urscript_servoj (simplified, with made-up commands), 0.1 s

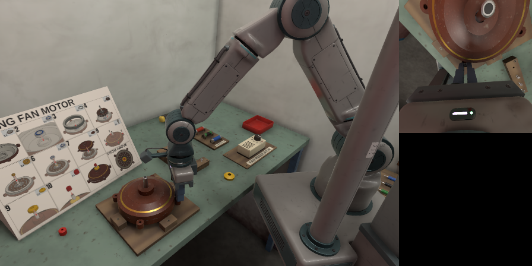R joints -73 32 11 113 -9 36 -8, 124 461 63, -1 0 -100, 99 13 -1, 7. Torso joints 514. Camera -415 515 590, 85 -16 -51, -16 -99 5
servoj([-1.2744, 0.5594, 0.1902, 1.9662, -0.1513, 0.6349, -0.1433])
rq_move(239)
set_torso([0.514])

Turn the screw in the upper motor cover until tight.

servoj([-1.3190, 0.5553, 0.1358, 1.9685, -0.1013, 0.6277, 0.0329])
rq_move(254)
